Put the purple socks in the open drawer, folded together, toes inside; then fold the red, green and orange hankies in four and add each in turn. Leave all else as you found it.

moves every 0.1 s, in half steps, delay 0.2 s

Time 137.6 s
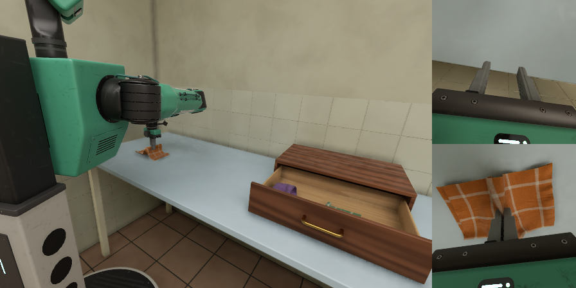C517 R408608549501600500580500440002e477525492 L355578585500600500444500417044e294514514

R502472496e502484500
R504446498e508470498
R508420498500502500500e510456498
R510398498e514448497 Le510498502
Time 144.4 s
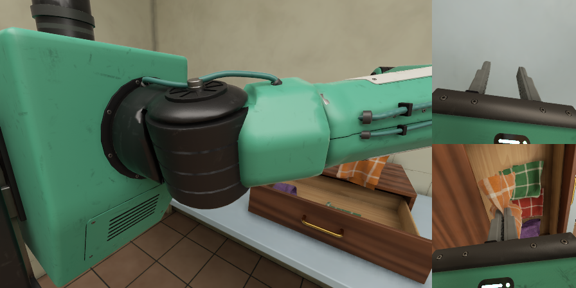C517 R626550405499600500442500419002e595499316 L490578513500600500415500448044e405514474

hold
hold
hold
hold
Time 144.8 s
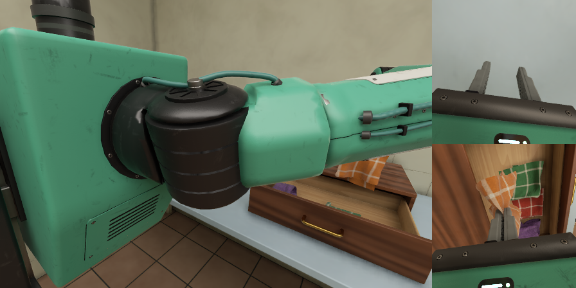C517 R626550405499600500442500419002e595499316 L490578513500600500415500448044e405514474

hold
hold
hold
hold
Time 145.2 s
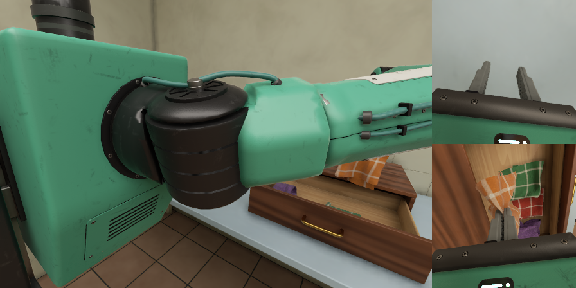C517 R626550405499600500442500419002e595499316 L490578513500600500415500448044e405514474

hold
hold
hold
R514506491
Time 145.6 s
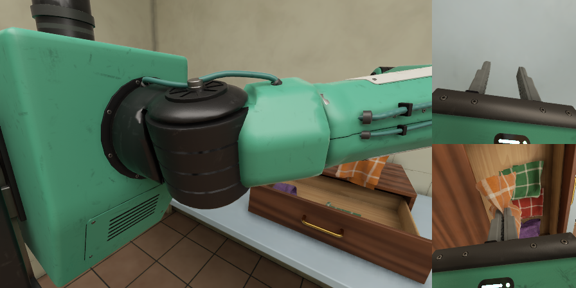C517 R626550405499600500442500419002e595499316 L490578513500600500415500448044e405514474

R533516481
R557538470500500500500
R569560467500498498500
R559592478
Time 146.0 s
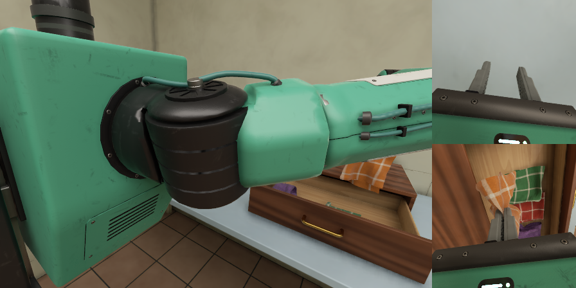C517 R633554402499600500442500419002e595501316 L490578513500600500415500448044e405514474

R532612493
R502614490
R479600473
R464576451e506520452
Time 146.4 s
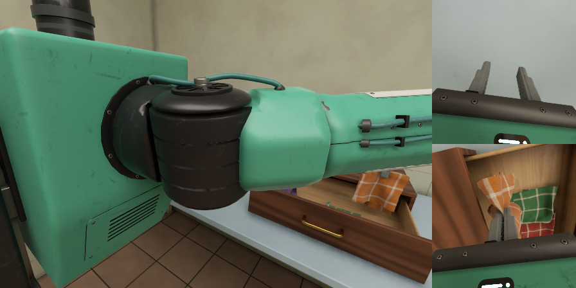C517 R641576398500600500443500418002e596510316 L490578513500600500415500448044e405514474

R455560436e505512436
R453552432
R453554434
R453554436
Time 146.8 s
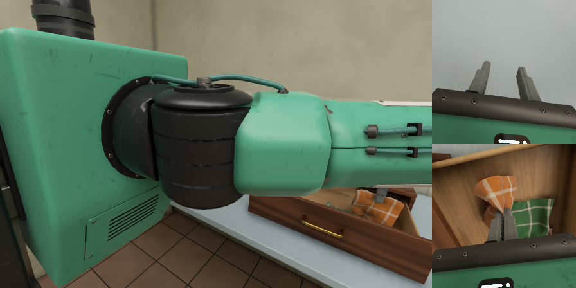C517 R633590386501600500443501418002e597514302 L490578513500600501415500448044e405514474

R454552438
R460540446
R470528461500500502516
R481514477
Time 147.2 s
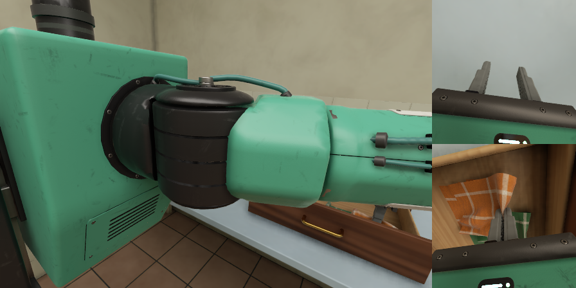C517 R624602373500600500443500418002e596517290 L490578513500600500415500448044e405514474

R490504488500500500522
R494496492
R492492494
R492480496
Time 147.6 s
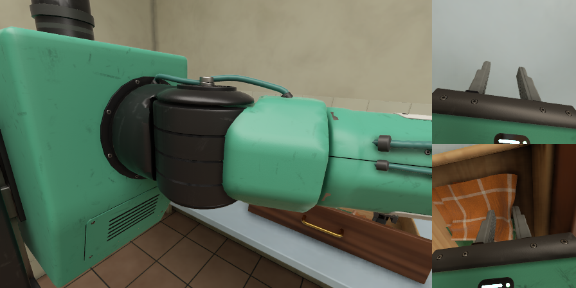C517 R622604371500600500443500418028e595518286 L490578513500600500415500448044e406514474

R494464498500500500505
R496438500
R494416504500500500514
R489398514e500472504
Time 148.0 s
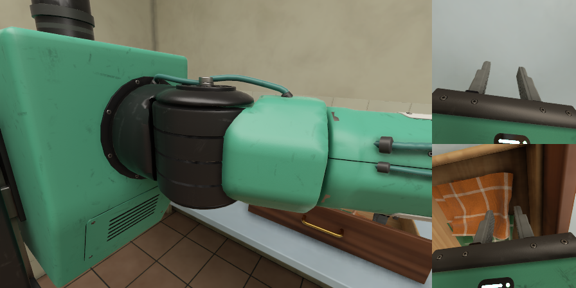C517 R621597370500600500443500418033e595516284 L490578513500600500415500448044e406514474

R487390523500500500516e501464514
R485386529
R485388529498500500512
R485396527
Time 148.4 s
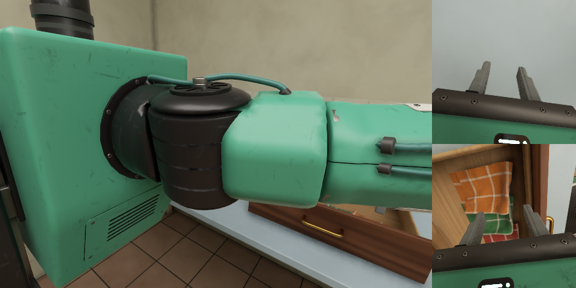C517 R619575375500600501443501418063e595510284 L490578513500600500415500448044e406514474

R487406525500500500505
R489428520
R492452512
R494476506
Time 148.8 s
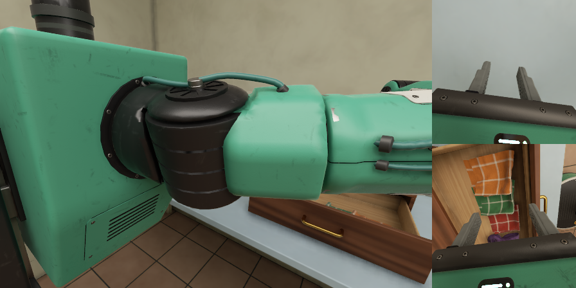C517 R617556380500600501443500418080e595505289 L490578513500600500415500448044e406514474

hold
R498498498
hold
hold
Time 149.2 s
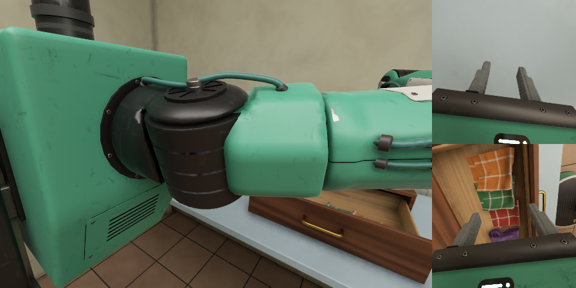C517 R617553381500600500443500418080e595504290 L490578513500600500415500448044e406514474

hold
hold
hold
hold
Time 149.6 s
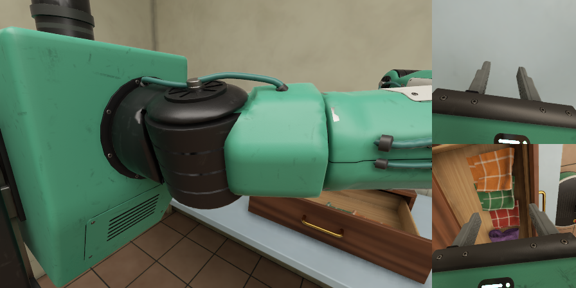C517 R617553381500600500443500418080e595504290 L490578513500600500415500448044e406514474

hold
hold
hold
hold
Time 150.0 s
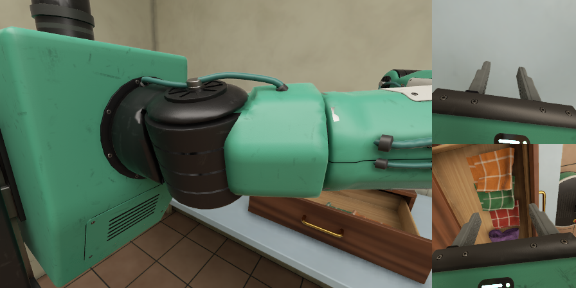C517 R617553381500600500443500418080e595504290 L490578513500600500415500448044e406514474

done
